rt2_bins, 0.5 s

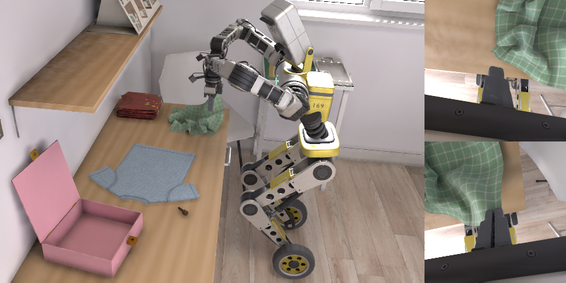R 380 -113 140, 0 0 -100, -1 -100 0, 2. L 383 94 138, 0 0 -100, -10 -99 0, 0. Base. Camera 294 1763 1002, 4 -85 -53, -99 -8 6

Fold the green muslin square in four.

0 128 128 128 128 128 128 243 125 125 101 128 128 137 169 128 128 128
